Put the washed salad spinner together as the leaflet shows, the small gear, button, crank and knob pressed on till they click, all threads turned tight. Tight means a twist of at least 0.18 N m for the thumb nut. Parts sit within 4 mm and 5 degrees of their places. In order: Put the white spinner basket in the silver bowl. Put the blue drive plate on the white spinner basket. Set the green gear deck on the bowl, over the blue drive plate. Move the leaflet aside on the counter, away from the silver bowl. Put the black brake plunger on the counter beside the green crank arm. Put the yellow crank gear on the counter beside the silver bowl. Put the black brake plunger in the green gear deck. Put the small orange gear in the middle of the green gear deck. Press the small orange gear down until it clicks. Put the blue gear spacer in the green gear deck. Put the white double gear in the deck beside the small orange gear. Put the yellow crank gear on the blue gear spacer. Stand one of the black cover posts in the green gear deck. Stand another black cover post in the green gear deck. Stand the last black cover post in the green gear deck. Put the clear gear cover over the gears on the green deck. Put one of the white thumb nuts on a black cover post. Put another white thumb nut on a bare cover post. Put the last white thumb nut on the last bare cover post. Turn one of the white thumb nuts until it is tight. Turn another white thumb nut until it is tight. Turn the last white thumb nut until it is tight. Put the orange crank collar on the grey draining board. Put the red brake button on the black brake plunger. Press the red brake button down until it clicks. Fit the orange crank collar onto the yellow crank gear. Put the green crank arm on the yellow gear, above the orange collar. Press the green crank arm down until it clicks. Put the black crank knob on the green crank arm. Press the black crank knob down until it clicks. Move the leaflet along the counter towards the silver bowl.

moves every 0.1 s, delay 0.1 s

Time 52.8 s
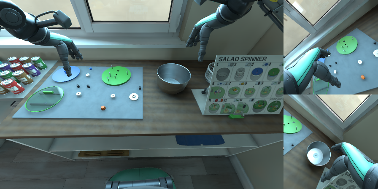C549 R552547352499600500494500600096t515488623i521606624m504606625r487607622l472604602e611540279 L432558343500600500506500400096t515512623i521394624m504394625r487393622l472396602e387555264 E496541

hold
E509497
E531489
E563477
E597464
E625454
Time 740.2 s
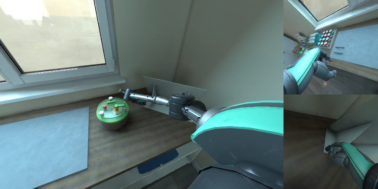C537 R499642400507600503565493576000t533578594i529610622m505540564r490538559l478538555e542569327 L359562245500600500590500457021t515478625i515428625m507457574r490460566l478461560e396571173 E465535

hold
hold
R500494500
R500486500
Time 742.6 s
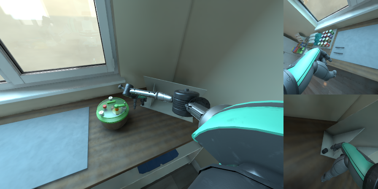C537 R499633400507600502565494576096t515489624i524602625m506604625r490540566l478539560e545565329 L359562245500600500590500457021t515478625i515428625m507457574r490460566l478461560e396571173 E465535

R505493509500490501500t500513500i500488500m500488500
R505495508500486501500t500511500i500488500m500488500
R506497508500484501500t500512500i500488500m500488500
R506498507500483501500t500514500i500488500m500488500
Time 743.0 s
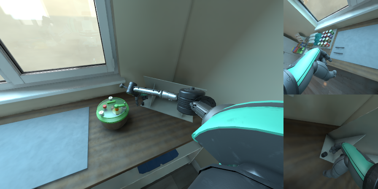C537 R501631404506600503552494585067t515505624i523586625m506589625r490540566l479539560e550564329 L359562245500600500590500457021t515478625i515428625m507457574r490460566l478461560e395571173 E465535

R505499506500483501500t500513500i500488500m500488500
R504499506500482501500t500510500i500495500m500489500
R504499506500483501500t500502500i500496500m500495500
R505499507500483501500t500502500m500496500
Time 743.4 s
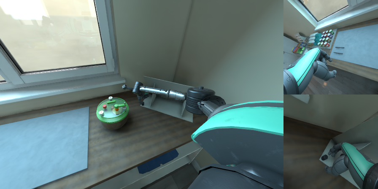C537 R503631407504600504529495595040t515520625i524574625m506575625r490540566l479539560e558562329 L359562245500600500590500457021t515478625i515428625m507457574r490460566l478461560e395571173 E465535

R504499507500483501500i500497500
R505499507500483501500t500507499i500495499m500496499r500500498l500500498
R505499507499483501500t500501500i500499500m500499500r500500501l501500500
R506500509499484501500i500501500r500500501e510493499
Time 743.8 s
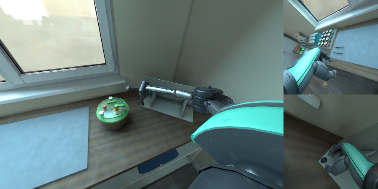C537 R504630410501600505506495600033t515523624i524570625m506571625r490540565l478539559e564561328 L359562245500600500590500457021t515478625i515428625m507457574r490460566l478461560e395571173 E465535

R507501510500488501500l500500501e506494500
R507503510500494501500t500499500m500501500
R504502507500498501500
hold
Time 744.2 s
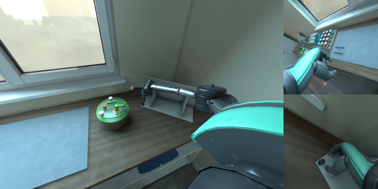C537 R507631414500600504491496600036t515521624i524572625m506572625r490540566l478539560e567559328 L359562245500600500590500457021t515478625i515428625m507457574r490460566l478461560e395571173 E465535

R500500500
hold
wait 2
R498507499
R496515499
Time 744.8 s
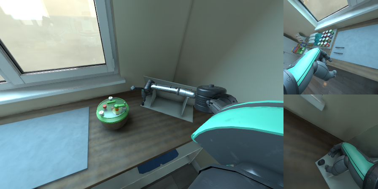C537 R507631414499600505491495599036t515521624i524572625m506572625r490540566l478539560e566559328 L359562245500600500590500457021t515478625i515428625m507457574r490460566l478461560e395571173 E465535

R495523499
R496526499
R497526499
R499521500
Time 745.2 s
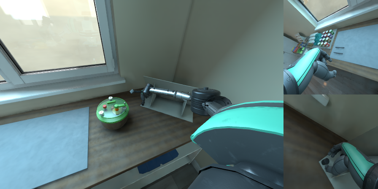C537 R505640414499600504491496600036t515521624i524572625m506572625r490540566l478539560e562563328 L359562245500600500590500457021t515478625i515428625m507457575r490460566l478461560e396571173 E465535

R501514500
R500508499
R500503500
hold
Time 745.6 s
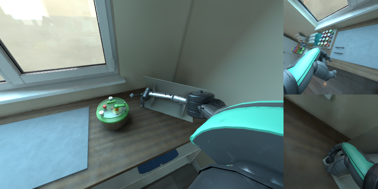C537 R505646413499600504491496600036t515521624i524572625m506572625r490540566l478539560e559566327 L359562245500600500590500457021t515478625i515428625m507457574r490460566l478461560e395571173 E465535

hold
hold
R500501500
R500502500
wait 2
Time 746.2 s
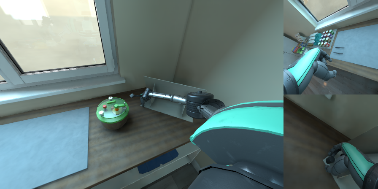C537 R505647414499600505491495600036t515521624i524572625m506572625r490540566l478539560e559566327 L359562245500600500590500457021t515478625i515428625m507457574r490460566l478461560e395571173 E465535

hold
R501498500
R502495501t500503500i500497500m500498500
R502495501t500505500i500495500m500496500
Rm500496500
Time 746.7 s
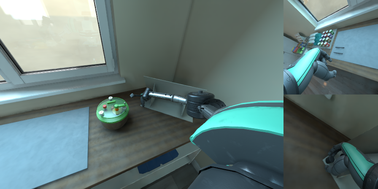C537 R505646414499600504491496600035t515522624i524572625m506572625r490540566l478539560e559566327 L359562245500600500590500457021t515478625i515428625m507457574r490460566l478461560e396571173 E465535

Rt500504500i500495500m500496500
Rt500504500i500495500m500496500
Rt500504500i500495500m500496500
Rt500504500i500495500m500496500
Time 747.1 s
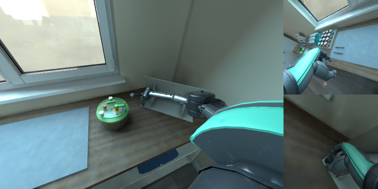C537 R505645414499600504491496600024t515527624i524565625m506567625r490540566l478539560e560565327 L359562245500600500590500457021t515478625i515428625m507457574r490460566l478461560e396571173 E465535

Rt500501500i500497500m500496500
Rt500499500i500500499m500496500
Rm500496501
Ri500501500m500495500
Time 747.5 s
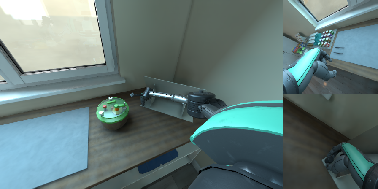C537 R505645414499600504491495600019t515528625i524563626m506562625r490540566l478539560e560565327 L359562245500600500590500457021t515478625i515428625m507457574r490460566l478461560e395571173 E465535

Rm500495500
Rt500502499i500501500m500499499
Rt501507498i499498499m500498498r500500499
Rt501510498i499497499m500497498r500500497l501500497
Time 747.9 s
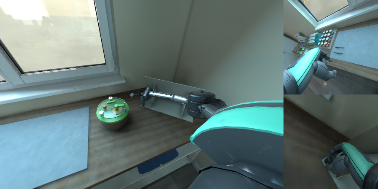C537 R505645414499600504491496600019t515527624i524564626m506558626r490540566l478539560e560565327 L359562245500600500590500457021t515478625i515428625m507457574r490460566l478461560e396571173 E465535

hold
R500499500i500497499m500496498r500500497
R500496500t500509498i500495499m500494498r500500497l501500497
R500493500t500510497
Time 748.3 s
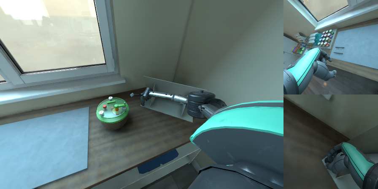C537 R505646414499600504491496600016t515530624i523564625m506559625r490540563l479539557e560565327 L359562245500600500590500457021t515478625i515428625m507457575r490460566l478461560e396571173 E465535

R500489500r500500497
R500486500t500511497i499495498m500493497r500500497l500500498
R500483500l500500498
R500483500r499501497l500500498
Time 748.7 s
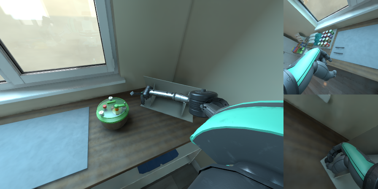C537 R505641414499600505491495600016t515530624i524563625m506559625r491540560l479539554e562564327 L359562245500600500590500457021t515478625i515428625m507457574r490460566l478461560e396571173 E465535

R500489500
hold
Rt501512497i499495499m499493497r500501499l500501499
hold
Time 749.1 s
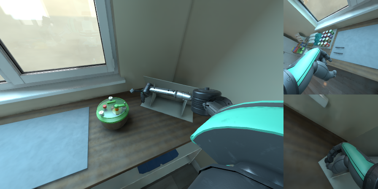C537 R505637414499600505491495600016t515530624i524563625m507558625r490541557l479539552e564562328 L359562245500600500590500457021t515478625i515428625m507457574r490460566l478461560e395571173 E465535

R500499499t501513497i499494499r500501499l500501499
R498493497r500501499l500501499
R496485494e507491501
R492478488r500501499l500501500
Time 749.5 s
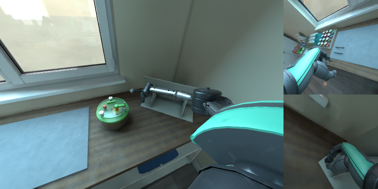C537 R505636413499600504491496600015t515530624i524563625m506558625r490542557l478541551e564562327 L359562245500600500590500457021t515478625i515428625m507457574r490460566l478461560e396571173 E465535

R488474482
R484470476t502514496i499493498m500492497
R481465472t502516495i499492497m499491496
R478464468
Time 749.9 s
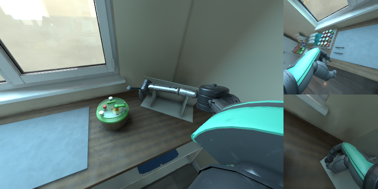C537 R501626407499600505491495599015t515530624i524563625m506558625r490543556l478542551e569558327 L359562245500600500590500457021t515478625i515428625m507457575r490460566l478461560e395571173 E465535

R477464467499500499500
R476463467
R476462467e497489504
R477464466
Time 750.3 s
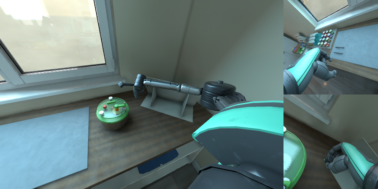C537 R492611394500600505491495600014t515531624i524562625m505557625r490543556l478542551e571554328 L359562245500600500590500457021t515478625i515428625m507457574r490460566l478461560e395571173 E465535

R477465466
R477469467
R478474469
R481483472
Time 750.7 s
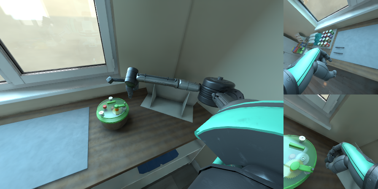C537 R482597380500600505491495599014t515531624i524562625m505557625r490543556l478542551e568551330 L359562245500600500590500457021t515478625i515428625m507457574r490460566l478461560e396571173 E465535

R484492477
R489502485t501513496i498493498m501494498
R494508492t500511497i498495498m501495498
R498507497
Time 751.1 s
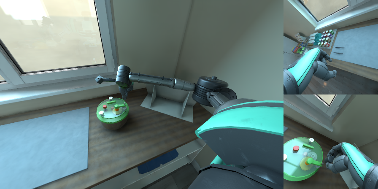C537 R476593370500600505491495600015t515531624i524562625m506557625r490543556l478542551e564552331 L359562245500600500590500457021t515478625i515428625m507457574r490460566l478461560e396571173 E465535

hold
hold
hold
R501504499499500499500
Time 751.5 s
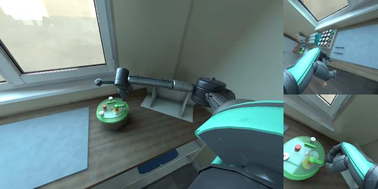C537 R475594369500600504491496600015t515530624i523563625m507558625r490543556l478542551e563553331 L359562245500600500590500457021t515478625i515428625m507457575r490460566l478461560e396571173 E465535

R501507499t501512496i500494498m499494497
R500508498t501513496
R500507498
R500506499
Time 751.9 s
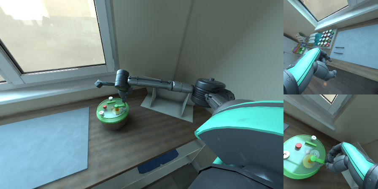C537 R475597369501600503491497600015t515530624i524563624m506558625r490543556l478542551e563553331 L359562245500600500590500457021t515478625i515428625m507457574r490460566l478461560e396571173 E465535

R501504500i498493498
R501503501
R501503500
R500503500
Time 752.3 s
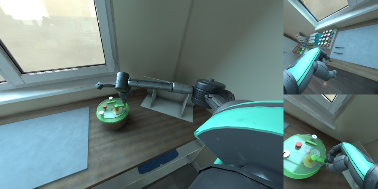C537 R476599369501600503491497600015t515530624i523563625m506558625r490543556l478542551e563554330 L359562245500600500590500457021t515478625i515428625m507457574r490460566l478461560e396571173 E465535

R500503500e499497501
R500502500
hold
Rt501514496m500494497
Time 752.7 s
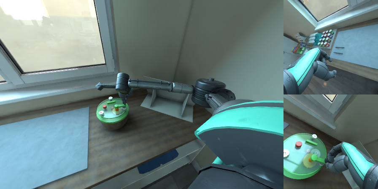C537 R476600369501600503491497600015t515530624i523563625m506558625r490543556l478542551e563554331 L359562245500600500590500457021t515478625i515428625m507457575r490460566l478461560e396571173 E465535

hold
R500501500t501515495m500493497
R500503500i499492498
R500505499
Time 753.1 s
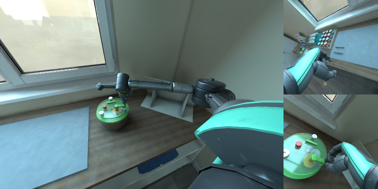C537 R476600369501600503491497600015t515531624i523563625m506558625r490543556l478542551e563554331 L359562245500600500590500457021t515478625i515428625m507457574r490460566l478461560e396571173 E465535

R499507499t501516495
R499505500
R499502502
R499501503t501512497i499494498m500494498
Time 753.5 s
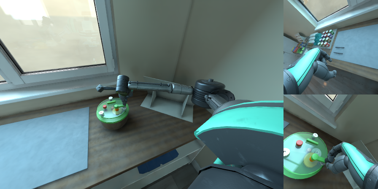C537 R476602369501600503491497600015t514531624i523563625m506558625r490543556l478542551e563554330 L359562245500600500590500457021t515478625i515428625m507457574r490460566l478461560e396571173 E465535

R499500503t500504499i500498499m500498499
Rt500499500i500501500m500501500
Rt500499500i500502500m500501500
Rt500498500i500502500m500502500
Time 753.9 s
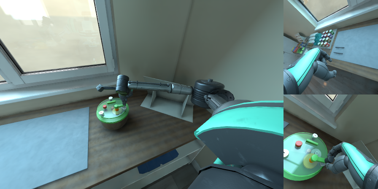C537 R475603370501600503491497600017t514529624i524564625m506559625r490543556l478542551e563555330 L359562245500600500590500457021t515478625i515428625m507457574r490460566l478461560e396571173 E465535

Rt500498500i500503500m500502500
Rt501494500i500506500m500507499r500499501l500499501
Ri500505500m500510499r500497503l500500503
Rt501497500m500508500r500498506l500499503
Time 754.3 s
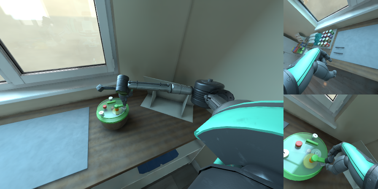C537 R475602370501600503491497600026t514525624i524568625m506564625r490542556l478541552e563555330 L359562245500600500590500457021t515478625i515428625m507457574r490460566l478461560e396571173 E465535

Rr500499504l501498506
Rr500500503
Rr500500502
Rr500500502l500500502
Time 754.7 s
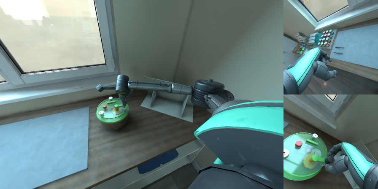C537 R475602370501600503491497600032t515524624i524570625m506570625r490540562l479539558e563555330 L359562245500600500590500457021t515478625i515428625m507457575r490460566l478461560e396571173 E465535

Rr500500502l500500502
Rr500500502
R500499500r500500502
R500495500r500500502
R500489500
R501485500
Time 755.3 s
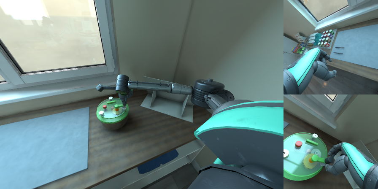C537 R475602370501600503491497600032t515524624i524570625m506570625r490540565l478539560e563554330 L359562245500600500590500457021t515478625i515428625m507457574r490460566l478461560e396571173 E465535

R501483499501500501500
R499485499
R498489498
R498494498
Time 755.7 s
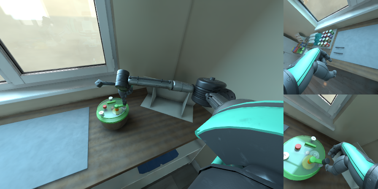C537 R475596370500600504491496600032t515524624i524570625m506570625r490540566l478539560e563553331 L359562245500600500590500457021t515478625i515428625m507457574r490460566l478461560e396571173 E465535

hold
hold
R500500500500500501500t500502500i500499500m500497500
Rt500504500i500497500m500495500
